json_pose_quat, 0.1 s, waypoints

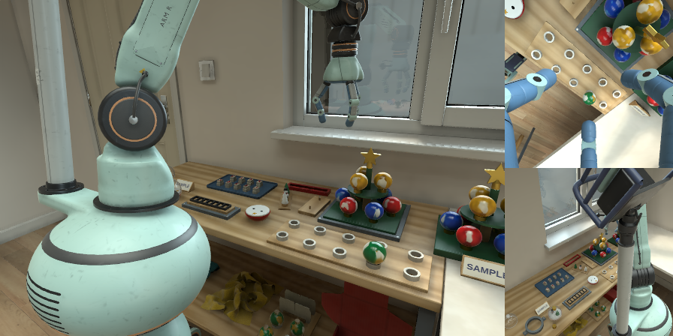R 374 -289 317, 0 0 -100, 21 -98 0, 74, tips 0 -46 146, 38 23 146, -39 22 146. Base. Camera -394 -516 450, 79 52 -32, 54 -84 -4
{"arm": {"position": [0.374, -0.289, 0.317], "rotation": [0.002, 0.995, 0.104, 0.001], "gripper": 0.074, "thumb": [0.000, -0.046, 0.146], "index": [0.038, 0.023, 0.146], "middle": [-0.039, 0.022, 0.146]}, "base": [0.000, 0.000, 0.000]}

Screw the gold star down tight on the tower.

{"done": true}
